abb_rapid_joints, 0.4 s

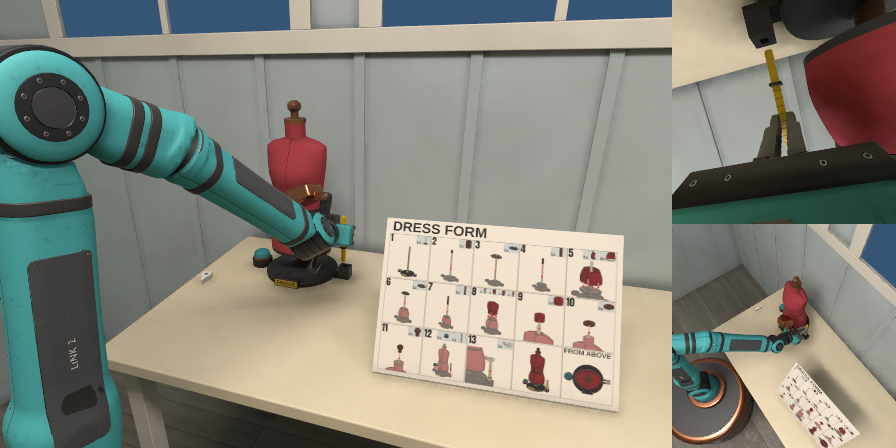R joints 43 2 128 138 26 -147, 627 -444 143, 86 -40 -32, 43 90 1, 9. Base. Camera -418 -327 582, 92 -9 -37, -10 -99 -2
MoveAbsJ [43.3,1.6,128.1,138.4,26.2,-146.5], vmax, fine, tool0;
g_MoveTo 8.7;
Set_base [0.0,0.0,0.0];

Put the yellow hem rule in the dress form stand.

MoveAbsJ [43.1,2.7,128.4,142.6,27.4,-151.1], vmax, fine, tool0;
g_MoveTo 0.1;
Set_base [0.0,-0.2,0.0];
